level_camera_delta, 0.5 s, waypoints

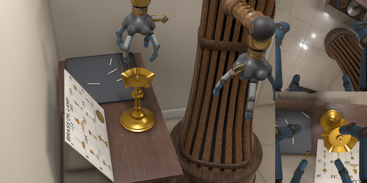R -7 805 1244, -7 100 -1, -52 -5 -85, 129, tips 0 -78 179, 73 0 179, 0 71 178, -71 0 178. L 403 845 1007, 0 100 0, -99 0 15, 195, tips 0 110 179, 110 0 179, 0 -110 179, -110 0 179. Base. Camera 1134, 0 63 77, 100 0 0

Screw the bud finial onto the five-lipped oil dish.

R444554619501500498460t500520500i477500500m500477500r522500500 L500500500500500500500 B500500500
